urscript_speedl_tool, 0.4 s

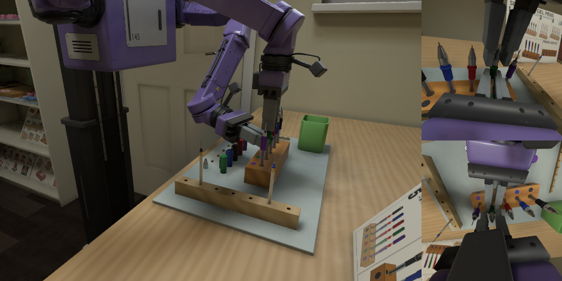R 141 192 591, -1 100 0, 41 0 91, 20. L 138 238 595, 74 21 -64, -66 0 -75, 12. Base. Camera 333, 1 37 93, 100 -2 0

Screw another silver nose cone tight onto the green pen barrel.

speedl(in_tool([0.000, 0.000, 0.000, 0.01, -0.01, -0.87]), a=5) # right
rq_move(202) # right
speedl(in_tool([0.000, 0.000, 0.000, 0.00, 0.00, 0.00]), a=5) # left
rq_move(255) # left
set_base([0.000, 0.000, 0.000])
